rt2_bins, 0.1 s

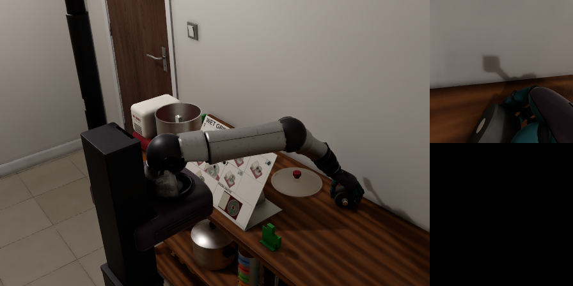R 744 -129 46, 5 5 -100, 68 -73 0, 71, tips 15 6 125, 21 91 126, 4 91 125, -12 88 122, -28 89 109. Base. Camera -455 -868 1054, 54 68 -50, 78 -63 -3

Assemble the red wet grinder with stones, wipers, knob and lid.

0 128 128 134 128 128 128 107 128 130 127 127 126 128 128 127 128 128 128 128 128 128 128 128 128 128
